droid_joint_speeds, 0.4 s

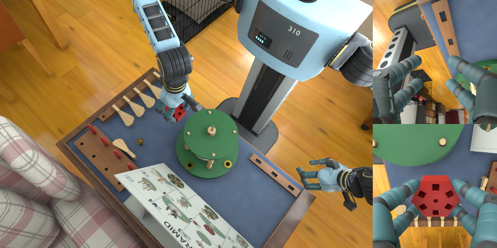R joints 106 33 -99 99 -77 88 -115, 464 -97 212, 0 0 -100, 100 0 0, 37, tips 19 -25 130, 19 28 131, -19 29 131, -19 -26 131. L joints 103 99 -106 123 -68 87 2, 314 323 148, -16 -41 -90, 93 -36 0, 33, tips 19 24 131, 19 -25 131, -19 -25 131, -19 24 131. Torso joints 682. Base. Camera 727 169 884, -34 -28 -90, -68 73 3

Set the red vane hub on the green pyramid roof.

[0.11, -0.52, 0.18, -0.22, 0.17, 0.13, 0.33, 0.80, 0.000, 0.000, 0.000, 0.000, 0.000, 0.000, 0.000, 0.000, 0.000, 0.000, 0.000, 0.000, 0.00, 0.00, 0.00, 0.00, 0.00, 0.00, 0.00, 0.70, 0.000, 0.000, 0.000, 0.000, 0.000, 0.000, 0.000, 0.000, 0.000, 0.000, 0.000, 0.000, 0.000, 0.000, 0.000, 0.000]
